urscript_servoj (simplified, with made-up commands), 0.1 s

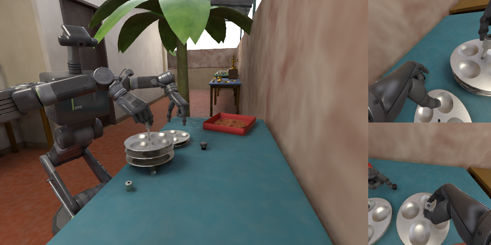R joints 101 30 -79 98 -115 67 -100, 589 -5 184, 0 42 -91, 100 0 0, 8, tips 15 31 124, 15 63 125, 7 45 63, -10 43 55, -22 41 51. L joints 101 51 -84 103 70 -65 58, 585 179 139, -1 -21 -98, -100 4 0, 56, tips 15 2 124, 15 -96 125, 6 -44 74, -10 -40 66, -22 -39 59. Torso joints 175. Base. Camera 1155 -502 407, -58 76 -30, 80 60 -3
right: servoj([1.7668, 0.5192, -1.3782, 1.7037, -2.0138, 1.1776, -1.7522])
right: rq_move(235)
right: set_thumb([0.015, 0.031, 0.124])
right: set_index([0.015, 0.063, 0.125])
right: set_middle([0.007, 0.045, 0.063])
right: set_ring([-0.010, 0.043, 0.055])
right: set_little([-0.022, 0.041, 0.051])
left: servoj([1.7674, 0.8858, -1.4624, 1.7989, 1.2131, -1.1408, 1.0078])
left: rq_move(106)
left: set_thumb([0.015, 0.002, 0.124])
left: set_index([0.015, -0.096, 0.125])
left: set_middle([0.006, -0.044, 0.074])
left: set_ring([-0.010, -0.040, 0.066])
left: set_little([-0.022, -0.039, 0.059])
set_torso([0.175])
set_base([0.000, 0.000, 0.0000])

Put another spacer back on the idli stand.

right: servoj([1.7116, 0.5291, -1.4054, 1.7256, -2.0775, 1.1363, -1.7253])
right: rq_move(255)
right: set_thumb([0.016, 0.046, 0.119])
right: set_index([0.018, 0.047, 0.120])
right: set_little([-0.021, 0.041, 0.051])
left: servoj([1.7039, 1.0201, -1.4478, 1.8116, 1.2931, -1.0434, 0.7926])
left: rq_move(107)
set_base([0.000, 0.000, 0.0002])
